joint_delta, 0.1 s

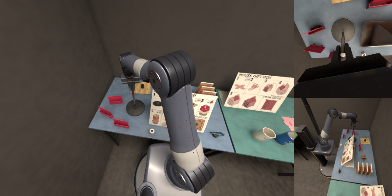R joints -41 41 66 0 72 -154, 465 347 252, 1 0 -100, 25 -97 0, 15. Torso joints 555. Base. Head 10 53. Camera 14 167 772, 60 10 -80, 17 -99 0

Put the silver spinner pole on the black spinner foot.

R498501501497501722485 B500500500
